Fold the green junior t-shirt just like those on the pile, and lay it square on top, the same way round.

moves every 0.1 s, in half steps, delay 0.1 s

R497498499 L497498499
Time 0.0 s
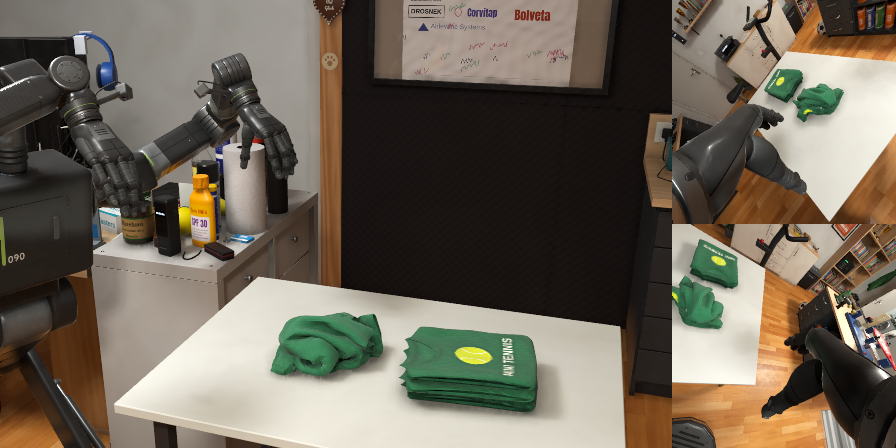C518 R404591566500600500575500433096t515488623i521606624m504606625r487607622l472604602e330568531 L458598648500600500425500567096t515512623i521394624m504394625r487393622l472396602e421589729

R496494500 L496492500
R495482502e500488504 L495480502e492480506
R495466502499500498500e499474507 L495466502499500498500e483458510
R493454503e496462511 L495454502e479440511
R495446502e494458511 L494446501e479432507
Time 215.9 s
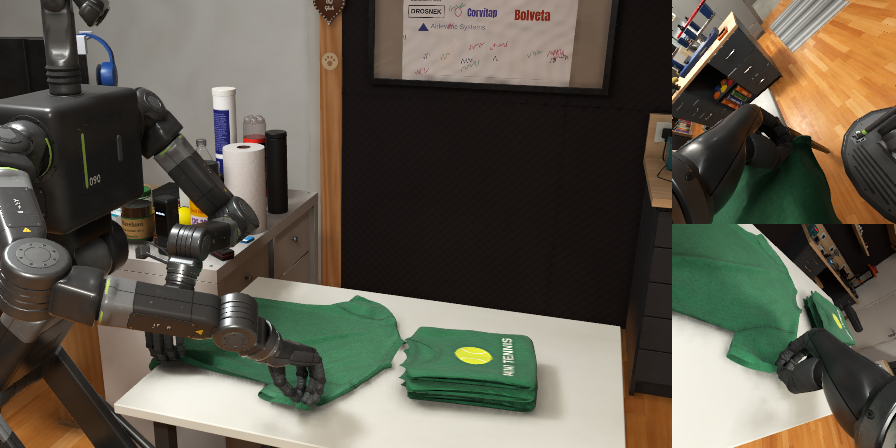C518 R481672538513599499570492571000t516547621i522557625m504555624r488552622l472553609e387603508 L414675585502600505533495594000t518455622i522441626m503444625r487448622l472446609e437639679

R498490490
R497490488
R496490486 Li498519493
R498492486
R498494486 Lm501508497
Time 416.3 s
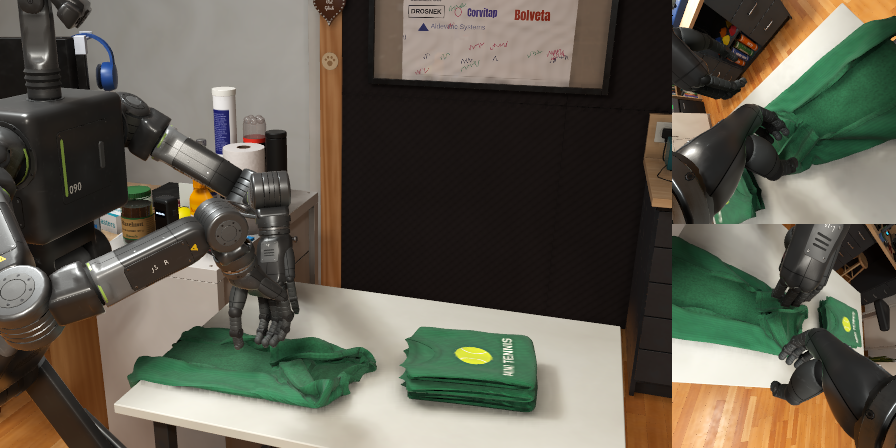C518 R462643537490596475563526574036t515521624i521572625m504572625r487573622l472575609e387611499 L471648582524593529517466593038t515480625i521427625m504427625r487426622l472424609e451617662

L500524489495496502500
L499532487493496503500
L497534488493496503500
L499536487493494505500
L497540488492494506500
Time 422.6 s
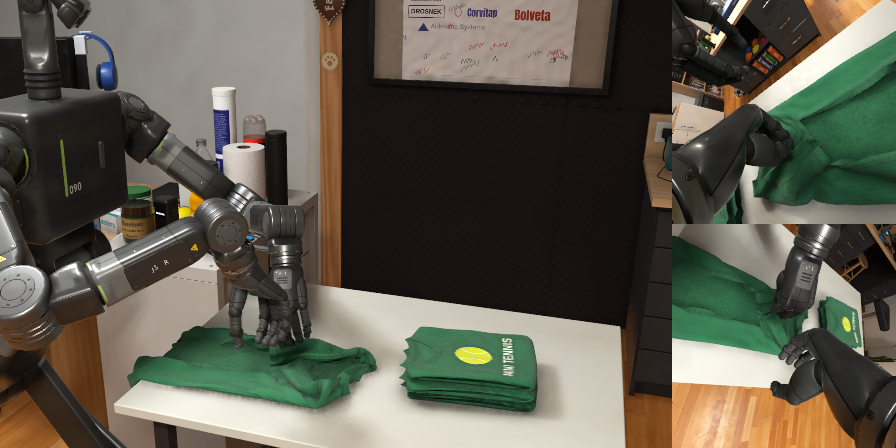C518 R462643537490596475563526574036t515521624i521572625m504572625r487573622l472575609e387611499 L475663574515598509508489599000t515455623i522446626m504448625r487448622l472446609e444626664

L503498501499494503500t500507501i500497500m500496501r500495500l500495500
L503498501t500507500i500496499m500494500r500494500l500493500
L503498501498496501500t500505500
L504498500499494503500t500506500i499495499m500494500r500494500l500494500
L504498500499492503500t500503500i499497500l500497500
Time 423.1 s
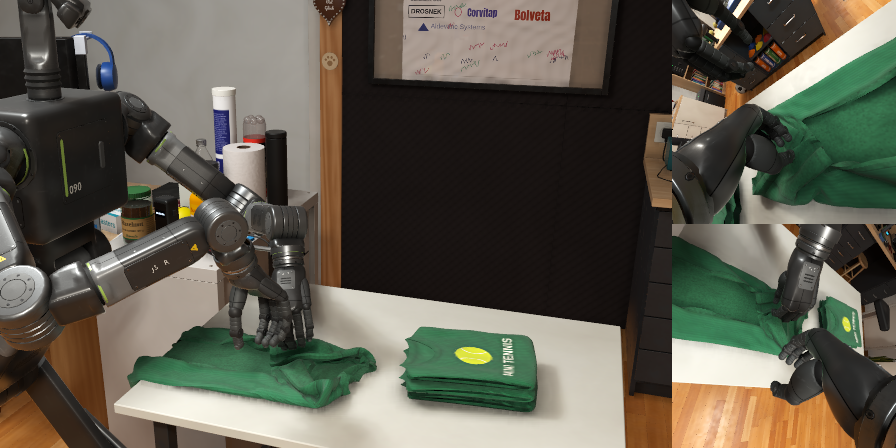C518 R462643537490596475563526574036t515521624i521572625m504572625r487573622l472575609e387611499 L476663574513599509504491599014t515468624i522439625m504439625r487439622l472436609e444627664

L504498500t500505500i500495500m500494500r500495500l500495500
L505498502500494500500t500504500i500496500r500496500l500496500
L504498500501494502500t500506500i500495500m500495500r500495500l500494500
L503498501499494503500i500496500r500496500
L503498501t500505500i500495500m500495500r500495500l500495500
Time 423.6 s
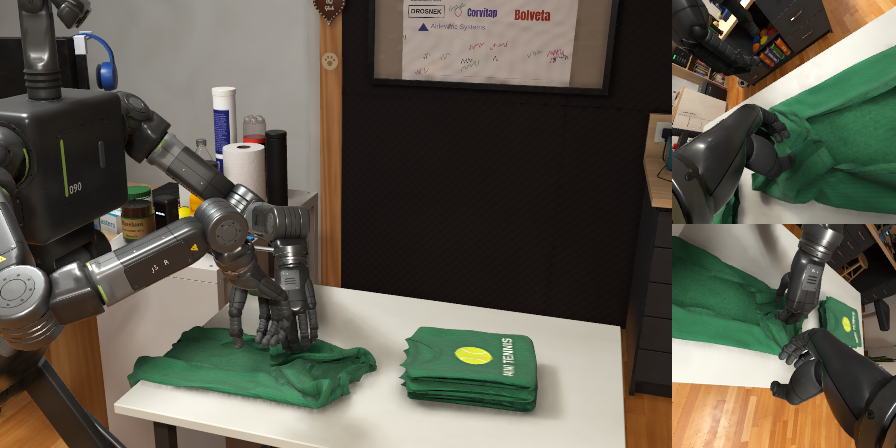C518 R462643537490596475563526574036t515521624i521572625m504572625r487573622l472575609e387611499 L477663574510599510498491600030t515475624i521431625m504431625r487430622l472428609e444626663

L503500503498496501500t500504500i500496500m500496500r500496500l500496500
L503498501498494501500t500505500i500496500m500496500r500496500l500496500
L503502501m500497500
L503508501
L501516502
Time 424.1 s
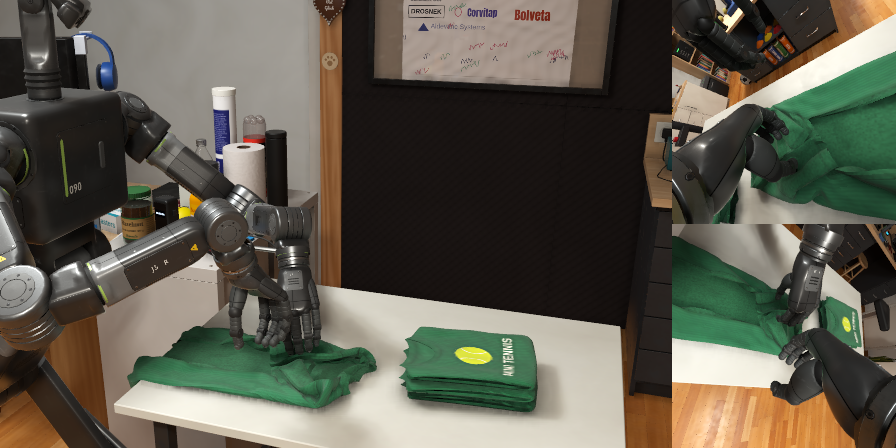C518 R462643537490596475563526574036t515521624i521572625m504572625r487573622l472575609e387611499 L478663574509599509494492599041t515481624i521425625m504425625r487425622l472423609e444627663

L499518503
L501520502
L501520502
L500520500
L500518500
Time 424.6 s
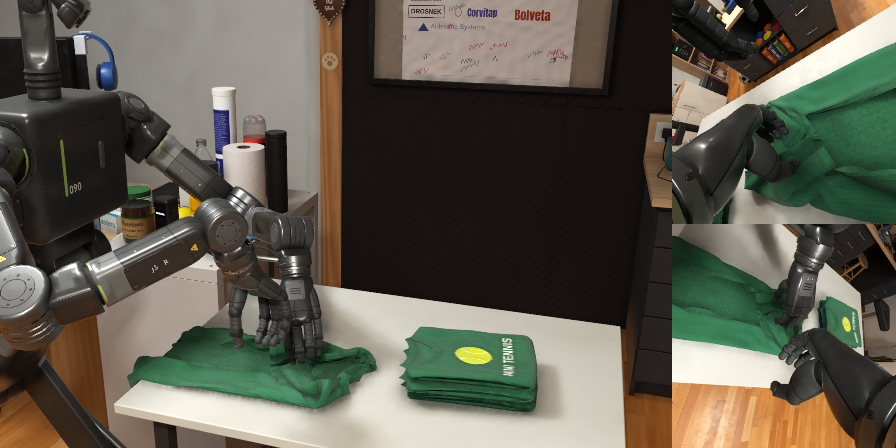C518 R462643537490596475563526574036t515521624i521572625m504572625r487573622l472575609e387611499 L479669574509599509494492599042t514482624i521425625m504424625r487424622l472422609e443629663

L501512502
L499504503500500500500
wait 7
Li500499501
hold
hold
hold
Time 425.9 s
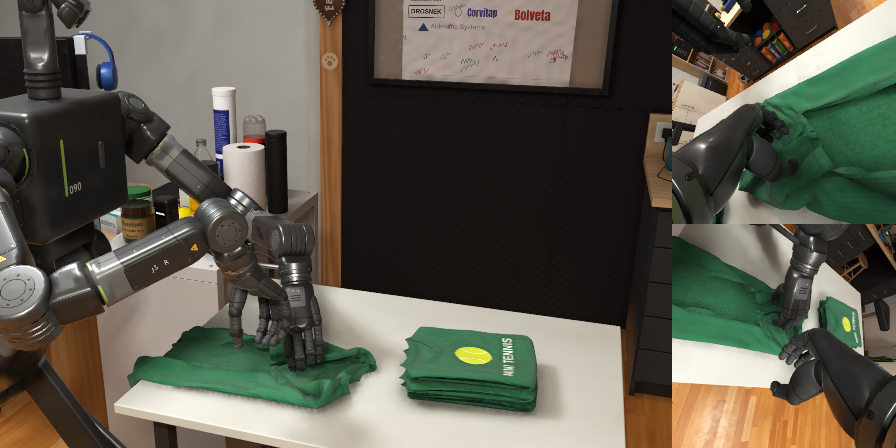C518 R462643537490596475563526574036t515521624i521572625m504572625r487573622l472575609e387611499 L479671574508599509494491599043t514482624i521424626m504424625r487424622l472422609e442629663

L499500503t501498500i500503499m500502500r500502500l500502500
L500500504498500501500t501495500i500506499r500506500l500507500
Lt501486498i500510498m500504499r500506500
L498500505t502476494i500513497m500506498r500505500
L498500505497500499500t502474492i499514496m500508498r500504500l500503500
L498500505t502481494i499511498m500508499r500505500l500504500
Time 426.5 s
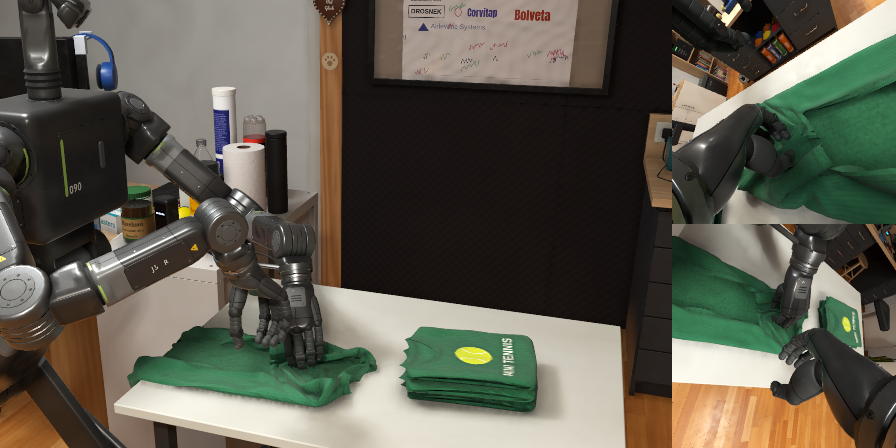C518 R462643537490596475563526574036t515521624i521572625m504572625r487573622l472575609e387611499 L479672574508599508494492600014t516463620i521437623m504430624r487431622l472429609e442629663

L498500505t501492498m500506500r500505500l500505500
L498500505498500501500t500497500i500506499m500504500r500505500l501506500
Lt500498500i500506499m500503500r500505500l501506500
L500500504497500499500t500500501r500505500l500505500
L498498505497500499500t500501501i500505499r500504500
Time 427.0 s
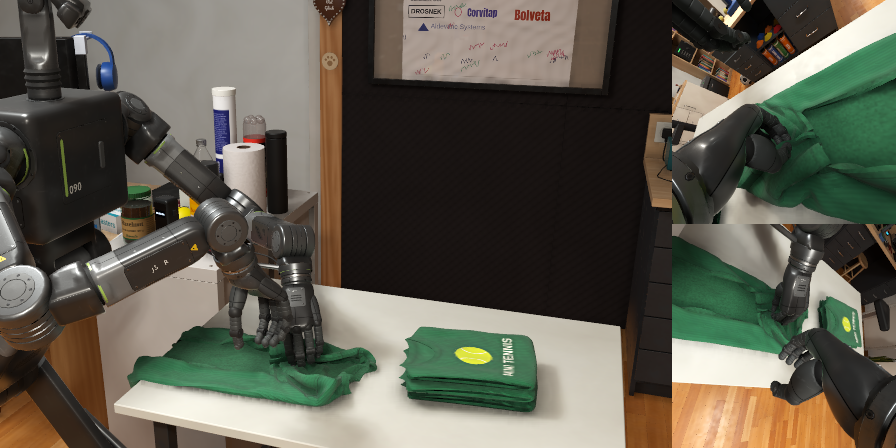C518 R462643537490596475563526574036t515521624i521572625m504572625r487573622l472575609e387611499 L479672575508599506494494600001t517456619i520441624m504439623r487439622l473438610e441630665

L499498507t500499500i500505499m500502500r500503500l500503500
L498496505498500501500i500505499
L498498505t500495498i500506498m500502500
L498498505497500499500t501490496i500509497m500503500r500502500l500501500
Lt501486494i500511496m500504499l500501500
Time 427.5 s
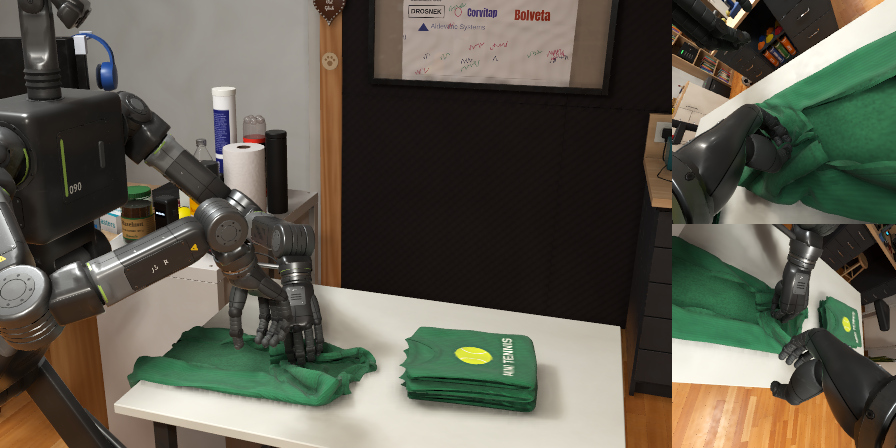C518 R462643537490596475563526574036t515521624i521572625m504572625r487573622l472575609e387611499 L479672576508600505494496600000t516457620i521443624m504441623r487443622l473441609e441631666

L500498504498500501500t502483492i499513495m500505498l500502500
L498498505498500501500t502482492i499514495r500502500
L498498505m500504499l500502500
L498496505497500499500t502482492i499516494
Lm500505499r500502500l500502500
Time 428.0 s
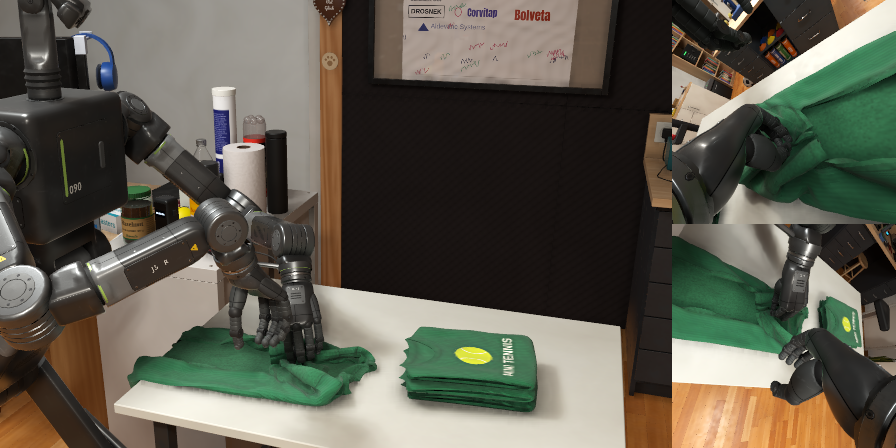C518 R462643537490596475563526574036t515521624i521572625m504572625r487573622l472575609e387611499 L479672577509600503494498600000t516455621i521443625m504444623r487446622l472444610e440631668

L499498503t502481491i498517494
Li499518493m501506498r500502500l500502500
Lt503480490r500502500
Li499519493m501506498l500502500
Lt502479490
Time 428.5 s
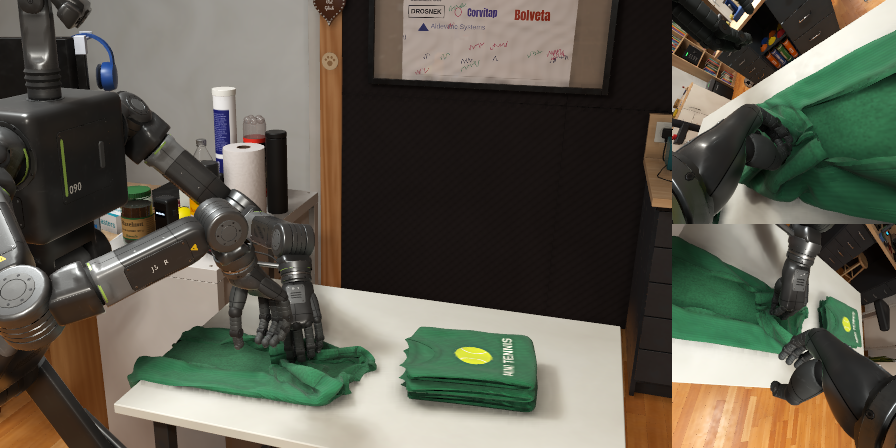C518 R462643537490596475563526574036t515521624i521572625m504572625r487573622l472575609e387611499 L479672577509600502494498600000t517455621i523444626m504446624r487449622l472446610e440631668

Lr500501500
Lt502478489i498519492m500506497l500501500
Lt503477489r500502500l500501500
Lm500507497
hold
Lt503477488i498520491l500501500
L498496501i498521491m501507497r500501500
L499490503
L501486502
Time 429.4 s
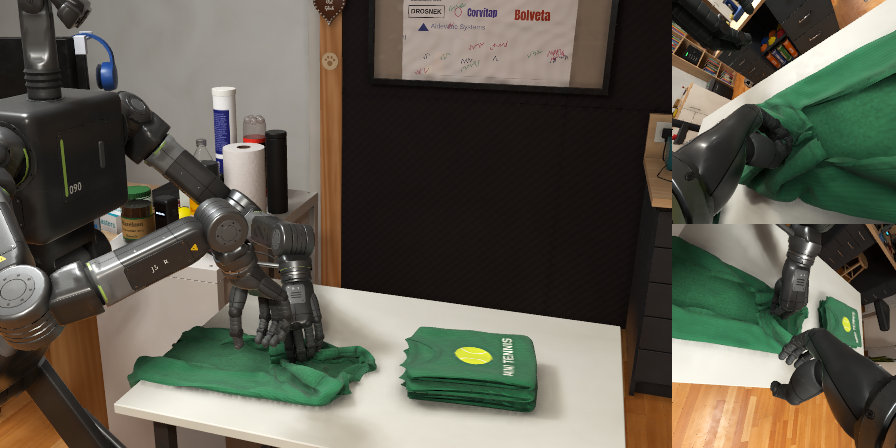C518 R462643537490596475563526574036t515521624i521572625m504572625r487573622l472575609e387611499 L479672577509600502494498600000t516455622i521443626m504447624r487452622l472449610e440631668

L502484504
L502482504
L502482504
L502482504
L501482502
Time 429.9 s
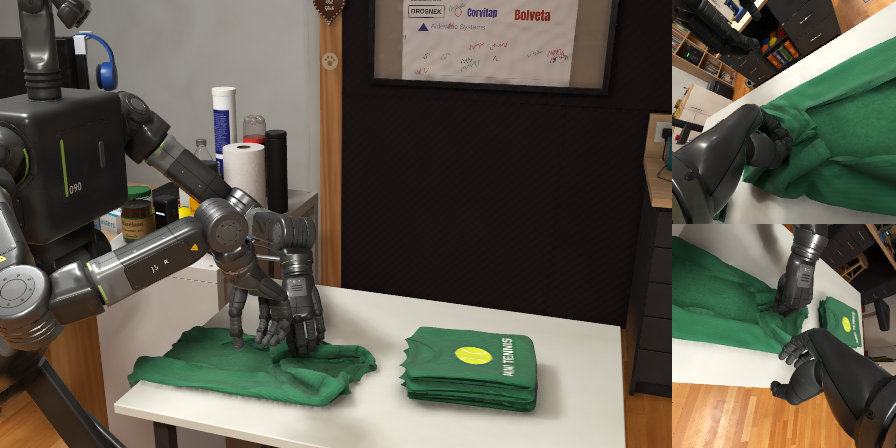C518 R462643537490596475563526574036t515521624i521572625m504572625r487573622l472575609e387611499 L479668577509600502494498600000t516455622i521443626m504447624r487452622l472449610e441630669

L501482502
L501484502
L500488504
L499494503
hold
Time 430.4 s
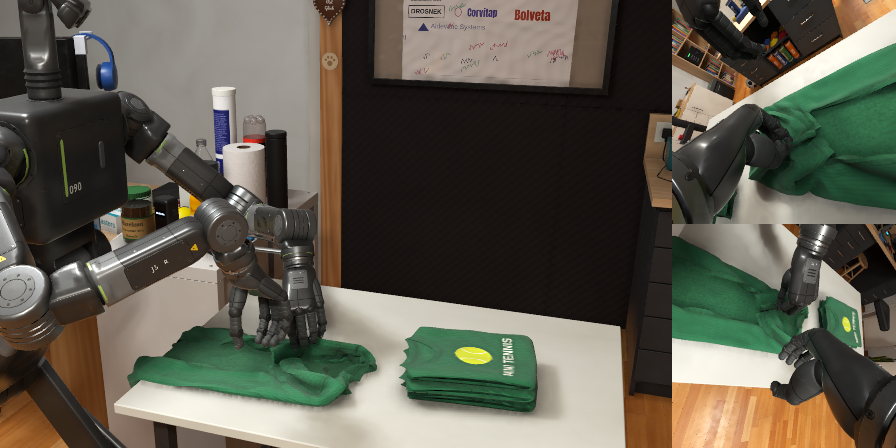C518 R462643537490596475563526574036t515521624i521572625m504572625r487573622l472575609e387611499 L480665578509600502494498600000t516455622i521443626m504447624r487452622l472449610e442629669

hold
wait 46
L504488505
L511480506
L515476509
L515478509
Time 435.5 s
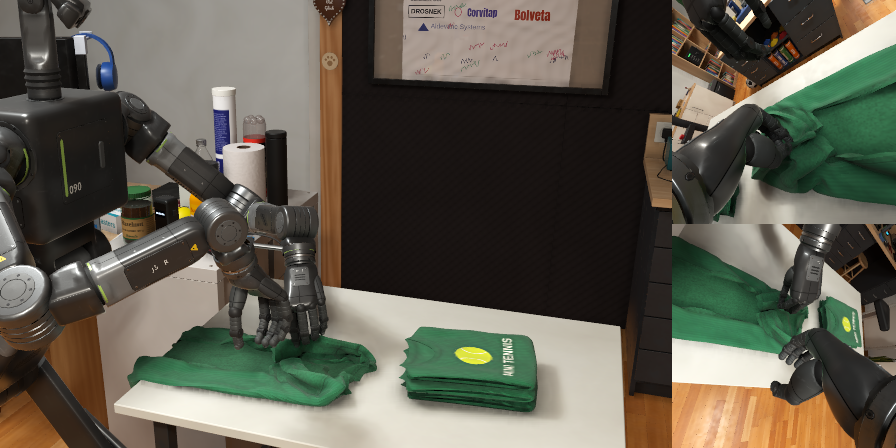C518 R462643537490596475563526574036t515521624i521572625m504572625r487573622l472575609e387611499 L481663578509600502494498600000t516455622i521443626m504447624r487452622l472449610e443628669

L516478511l501501500
L516480512
L519480513
L519482513
L519484513
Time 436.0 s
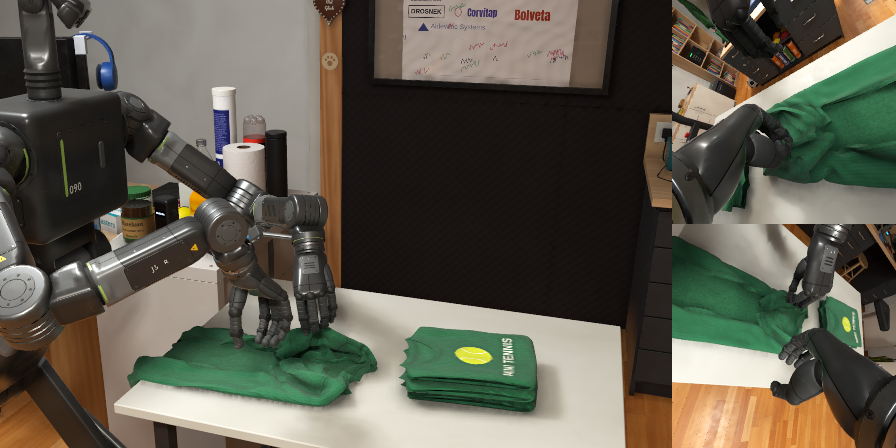C518 R462643537490596475563526574036t515521624i521572625m504572625r487573622l472575609e387611499 L486658581509600502494498600000t516455622i521444626m504447624r487452622l473450610e446625670

L522486514
L523486518
L524486520
L525486522
L525488522
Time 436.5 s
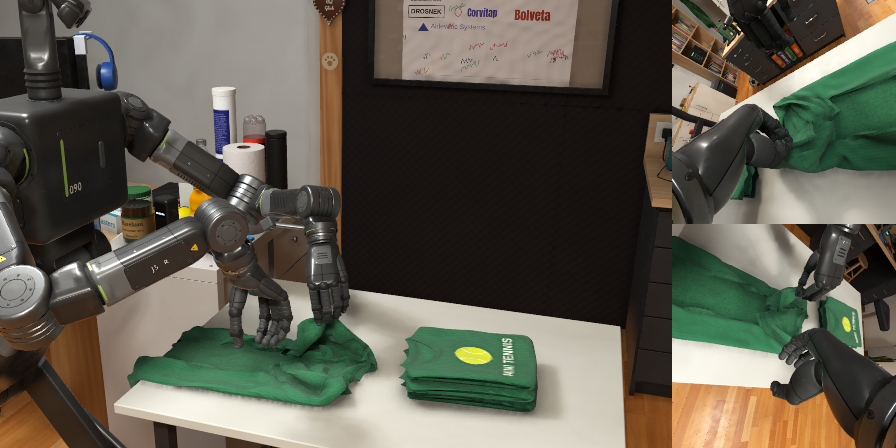C518 R462643537490596475563526574036t515521624i521572625m504572625r487573622l472575609e387611499 L492655585509600502494498600000t516455622i521444626m504447624r487452622l473450610e448622671

L525492522
L523494523
L519496524
L518496525
L518500525
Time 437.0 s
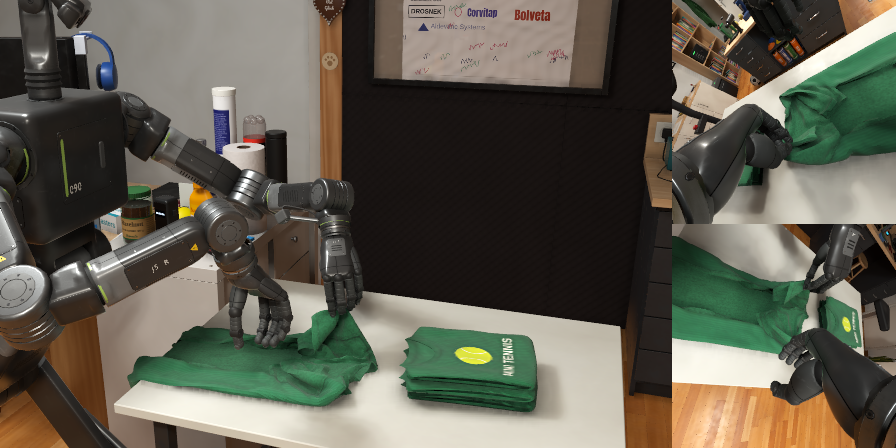C518 R462643537490596475563526574036t515521624i521572625m504572625r487573622l472575609e387611499 L499653591509600502494498600000t516455622i521444626m504447624r487452622l473450610e449620673

L517502523498500501500
L514504522
L512504523
L512506523
L512506523497500499500
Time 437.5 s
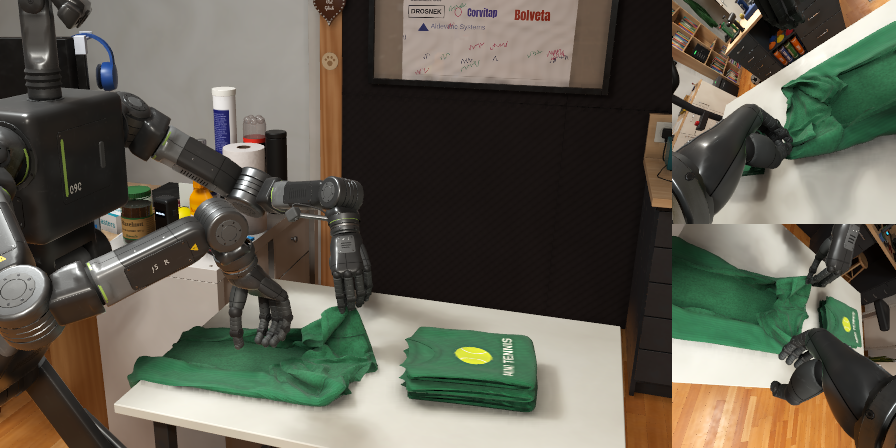C518 R462643537490596475563526574036t515521624i521572625m504572625r487573622l472575609e387611499 L503654597508600502494499600000t516455622i521443626m504447624r487452622l473450610e449619676

L510508524
L510508522
L506504513
hold
L498498501
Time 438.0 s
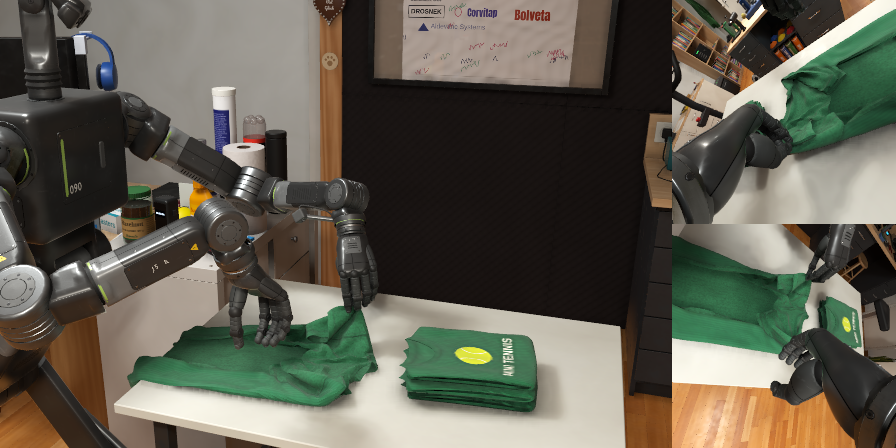C518 R462643537490596475563526574036t515521624i521572625m504572625r487573622l472575609e387611499 L506657601508600500494500600000t516455622i521443626m504447624r487452622l473450610e448620678

hold
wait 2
R505500511502502499500m500501500l500501500 L499498503
R513504520505504496500 L500498504
R517508528507504495500 L501498506
R516510526507504495500t500499500i500501500r500501500 L501498506
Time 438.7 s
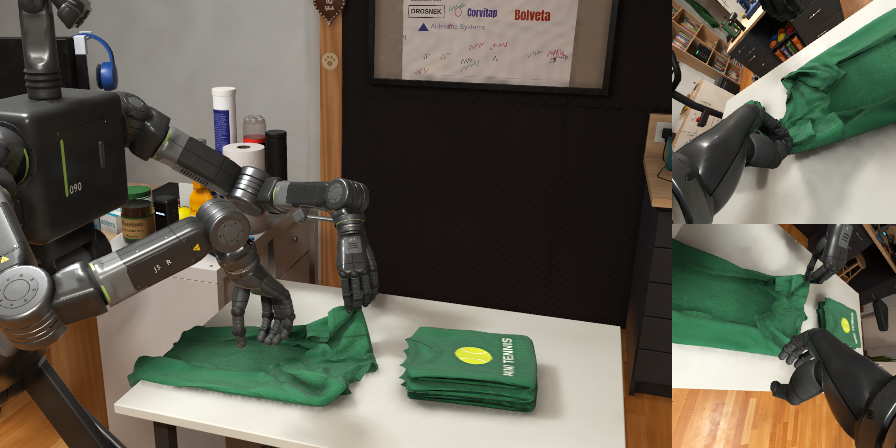C518 R464644539491597477564524573037t515521624i521572625m504573625r487573622l472575609e388612500 L506657602509600501495500600000t516455622i521443626m504447624r487452622l473450610e448620678

R516510526507504495500 L501498506
R516512526507506495500 L499498507
R516512526507506495500 L499498507
R516514526507506495500l500501500 L500498504
R515518524507506495500 L500498504
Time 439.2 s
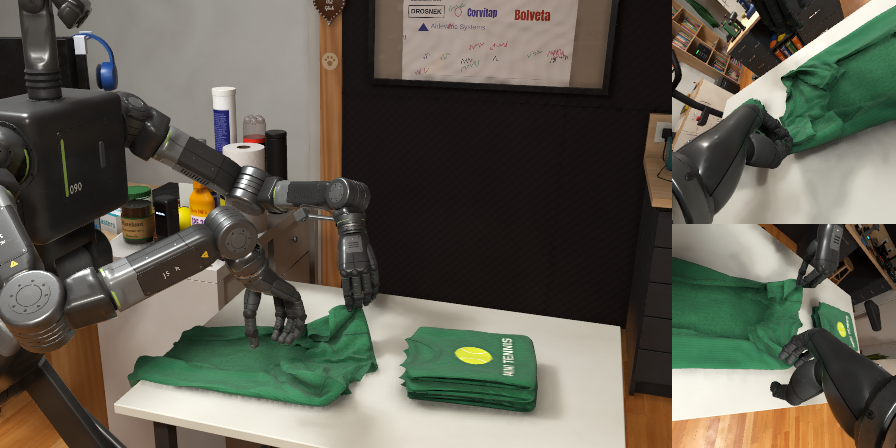C518 R469647546494598483568517571038t515520624i521573625m504573625r487574622l472575609e390615504 L507657603509600501494500600000t516455622i521443626m504447624r487452622l473450610e448620679

R516520526508504494500 L501498506
R513520525508504494500 L501498506
R514520522508506492500t500499500i500501500m500501500r501501500 L501498506
R514522522508506492500 L501498506
R513522520508506494500 L501498506
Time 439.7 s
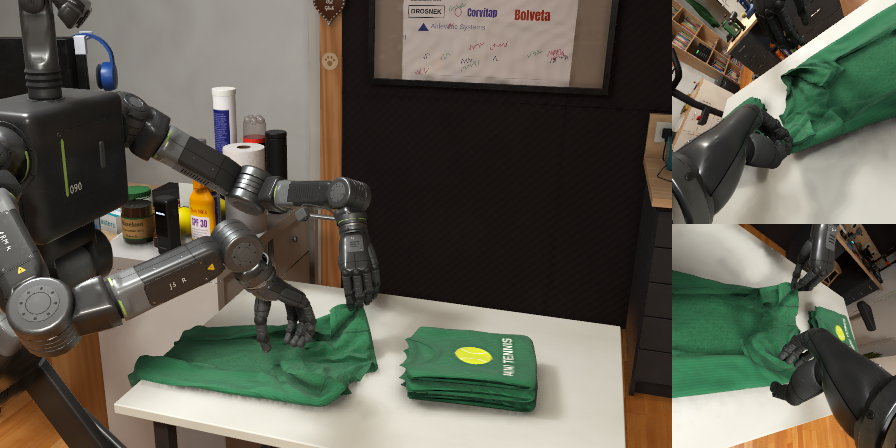C518 R474654553499600490572507569039t515520624i521574625m504574625r488574622l472576609e390620509 L507657605509600501494500600000t516455622i521443626m504447624r487452622l473450610e448619680

R511524521507506495500 L501498506
R511526521505504496500 L501498506
R511526519503502497500 L499498507
R510528517503502497500 L498498505
R508528514 L500498504
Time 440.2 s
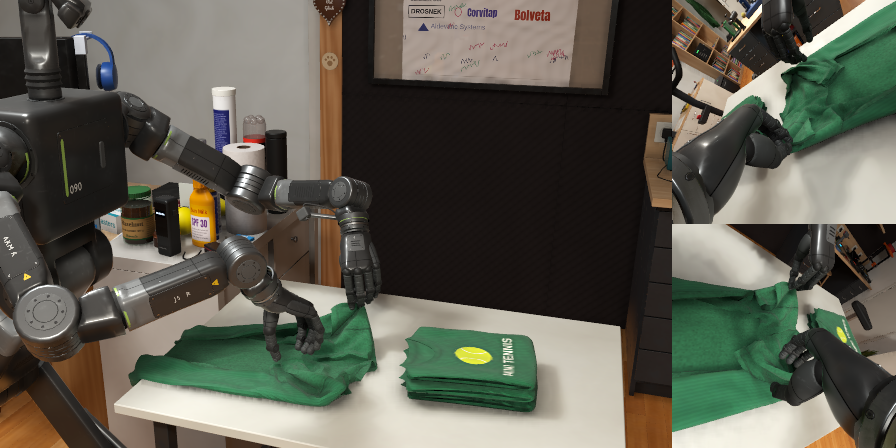C518 R477660558502600495575502566040t515520624i521574625m504574625r488575622l472576609e390624512 L508657606509600500495500600000t516455622i521443626m504447624r487452622l473450610e448619681

R504528509501500497500 L500496504
R502530504501500497500 L501496506
R498530501 L500498504
R498526501 L500498504
R497526499 L500498504
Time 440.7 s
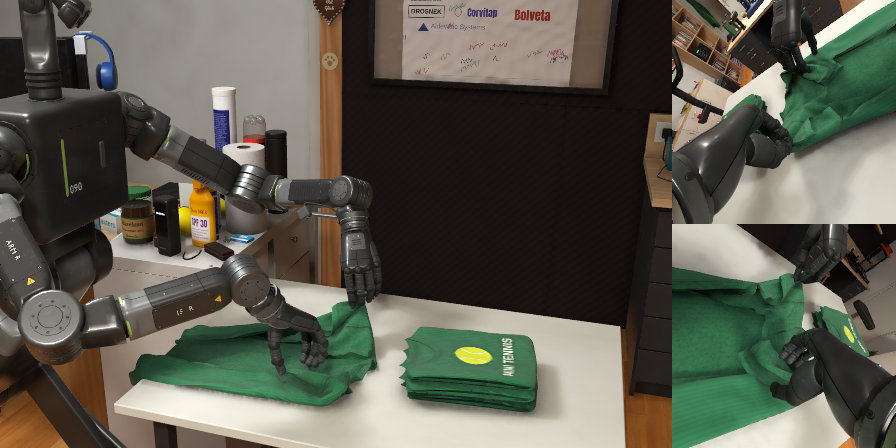C518 R479668561503600496575500566040t515520624i521574625m504574625r488575622l472576609e389627515 L508657608509600500494500600000t516455622i521443626m504447624r487452622l473450610e448619681

R498516501
hold
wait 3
R497498499
L497498499
L497498497
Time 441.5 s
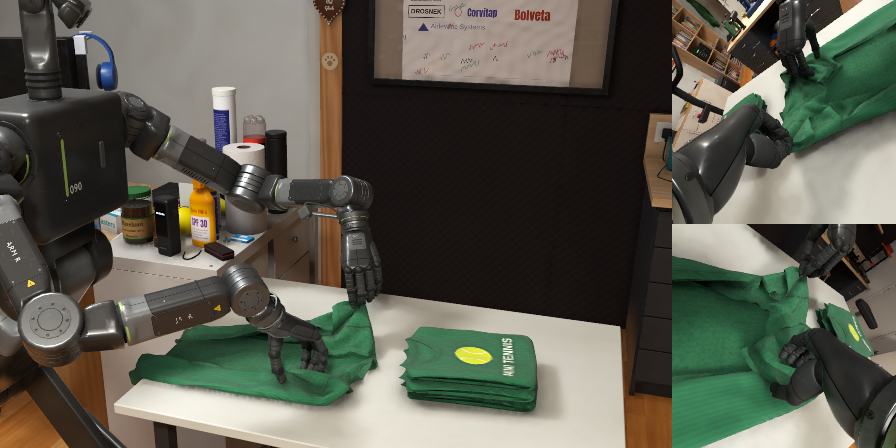C518 R479672561503600496575500566040t515520624i521574625m504574625r488575622l472576609e389628516 L508657608509600500494500600000t516455622i521443626m504447624r487452622l473450610e448619682

hold
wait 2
R500498500t500502500r500496500l501496500
Rt501509499i500496500m500498500r500495500l501495500
R501500502499502498500t502518497i499491499m500495499
R501500502t502526493i499486497m500492498r500497500l500498500
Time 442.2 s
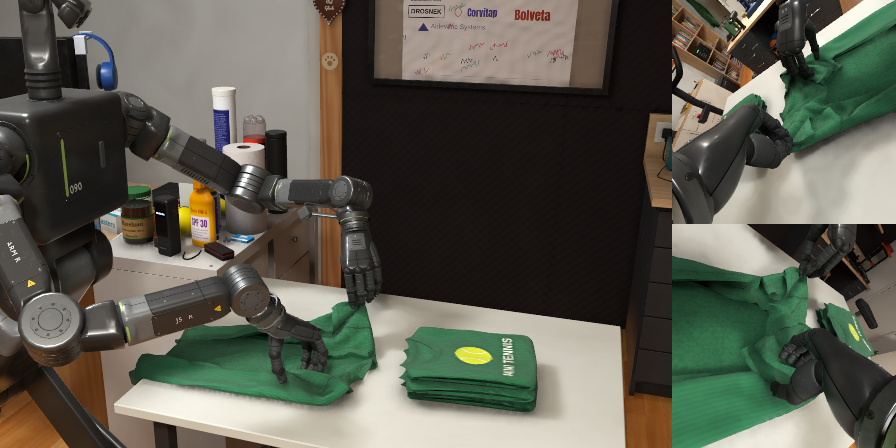C518 R479672561503600496575500566036t515522624i521573625m504574625r488572622l473573609e389628516 L508657608509600500495500600000t516455622i521443626m504447624r487452622l473450610e448619681

R501500502500500500500t502523492i499486497m500491498r500496500l500496500
R501498502t501513495i500491498m500493499r500495500l500495500
R501498502t500502500m500495500r500494500l500494500
R501498502t500500501r500495500l500495500
R501498502t500499502i500497500r500496500l500496500
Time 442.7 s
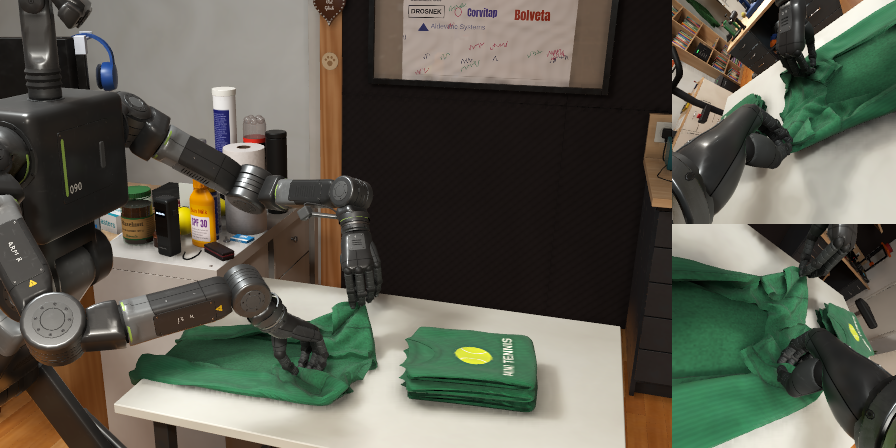C518 R480672561504600496576500565000t517546618i521560623m504562623r488565622l473566609e389628517 L508657608509600500494500600000t516455622i521443626m504447624r487452622l473450610e448619681

R500498504m500498500r500497500l500497500
Rt500500501i500497500r500497500l500497500
R501498502t500503499i500496499m500497500r499497500
R501498502i500496499l500498500
R501498502t500507498i500494499m500497500r500498500l500498500
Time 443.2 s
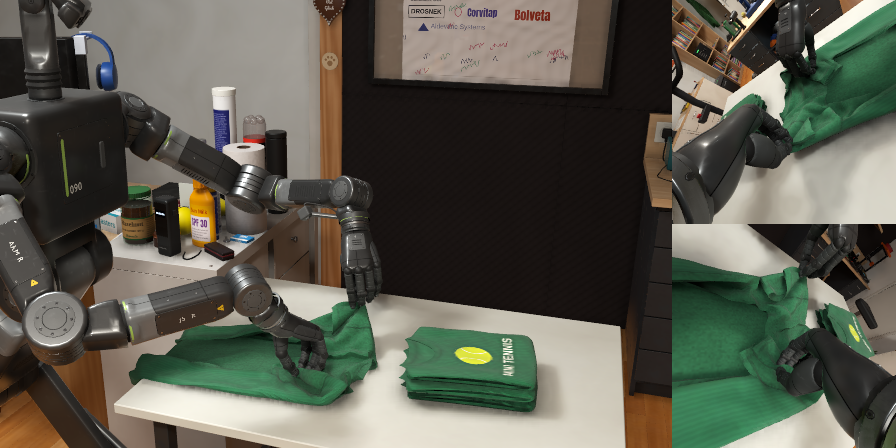C518 R480673562504600496576500565000t516544620i521558624m504560624r488559622l472561609e390628517 L508657608509600500494500600000t516455622i521443626m504447624r487452622l473450610e448619681

R501498502t501510496i500492498m500496499
R501498502t501514494i499490496m500495498r500498500l500498500
R501498502t501516493i499489496m500494498r500498500l500498500
R501498502t502517492i499488495
R501498502t502518491i500486495m501493497r500499500l500499500
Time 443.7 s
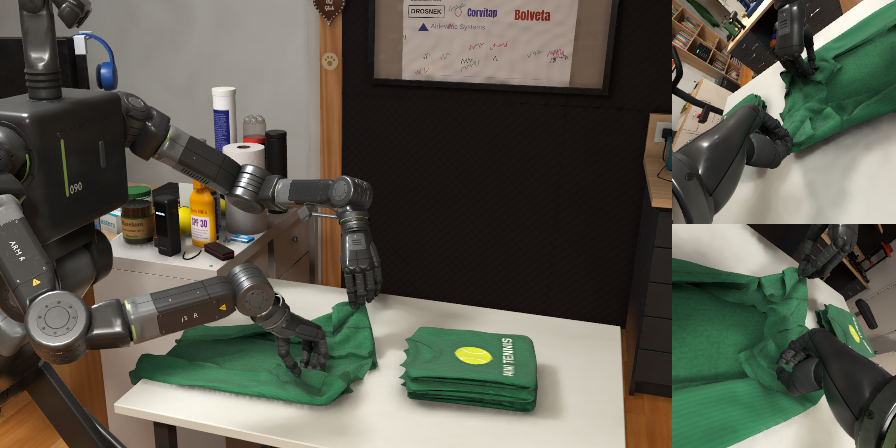C518 R481673562504600496576500565000t516545621i520558624m504559624r487556622l472558609e391628518 L508657608509600500494500600000t516455622i521443626m504447624r487452622l473450610e448619681

R501498502t502519491m501493497r500499500l500499500
hold
Ri499485494m500492497r500498500l500499500
Rt501519490l500499500
Ri498484494m501492497l500499500
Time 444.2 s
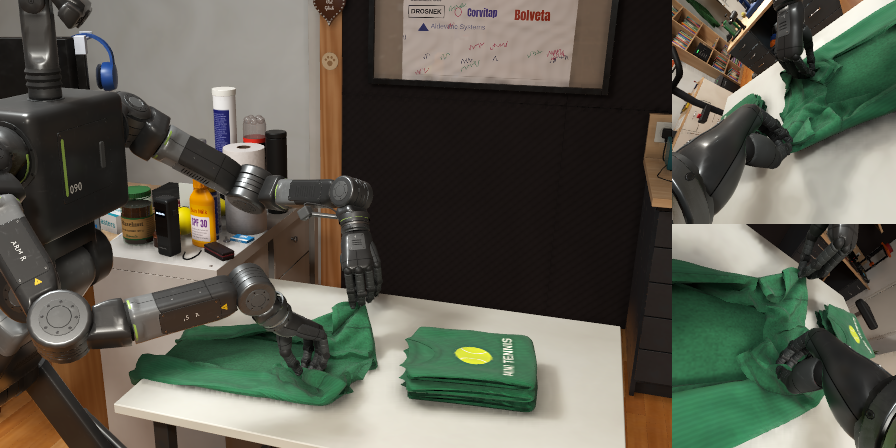C518 R482673563504600496576500565000t517546621i522558625m504558625r487554622l472556609e391628518 L508657608509600500494500600000t516455622i521443626m504447624r487452622l473450610e448619681

Rt501519490m501494498l500499500
Rr500499500
Ri500483494l500499500
Rt502520490
hold
Ri499483493m500494497r500499500l500499500
Rt502521489
